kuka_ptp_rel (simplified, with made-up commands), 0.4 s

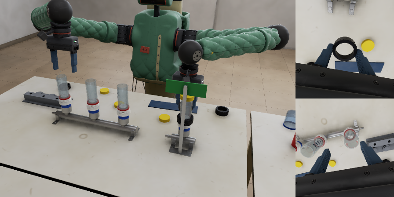R joints 109 28 -88 78 -80 100 -130, 897 -108 244, 10 0 -100, 1 -100 0, 73. L joints 117 55 -109 100 105 -91 36, 779 352 114, 0 0 -100, -13 -99 0, 55. Torso joints 417. Base. Camera 1670 495 612, -83 -28 -48, -33 95 1

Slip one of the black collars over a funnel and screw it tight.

R: PTP_REL {A1 1.67, A2 -0.23, A3 -2.30, A4 17.90, A5 -20.44, A6 -14.90, A7 16.35}
R: GRIP(75.5)
L: PTP_REL {A1 3.70, A2 -10.18, A3 -0.94, A4 -8.48, A5 6.20, A6 -1.12, A7 40.73}
L: GRIP(44.3)
SET_torso({t1 -1.1})
SET_base({forward 0.0, left 0.0, turn_left 0.05})
